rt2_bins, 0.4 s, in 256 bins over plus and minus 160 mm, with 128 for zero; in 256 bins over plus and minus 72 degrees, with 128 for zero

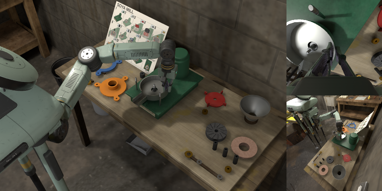R 774 -220 138, 0 0 -100, 31 -95 0, 7. Base. Camera -175 -863 1285, 53 45 -72, 61 -79 -5

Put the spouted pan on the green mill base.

0 128 126 122 131 129 127 255 128 128 128
